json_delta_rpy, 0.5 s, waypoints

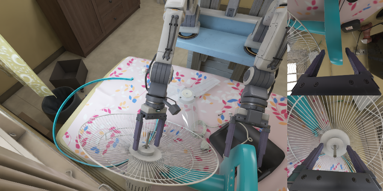R 963 -40 873, 71 12 -69, 66 -46 59, 80. L 872 229 906, 90 16 -41, -18 98 -1, 70. Camera 1110 114 1434, -45 -39 -80, -52 85 -12

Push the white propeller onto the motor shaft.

{"right": {"position": {"x": -35.5, "y": -6.1, "z": 34.3}, "rotation": {"roll": -38.8, "pitch": 6.6, "yaw": 37.7}}, "left": {"position": {"x": -62.7, "y": -11.8, "z": 28.6}, "rotation": {"roll": 0.2, "pitch": -0.1, "yaw": 0.5}}}
